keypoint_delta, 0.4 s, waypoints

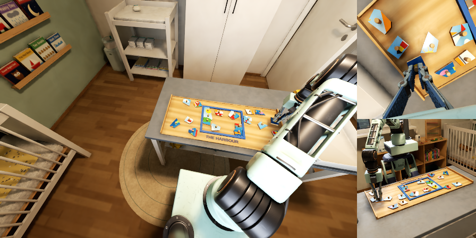R 611 660 440, 0 100 1, -86 0 51, 11. Base. Camera 727, 0 83 56, 100 0 0

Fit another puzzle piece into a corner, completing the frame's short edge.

R351489492490501504507501492 B500500500
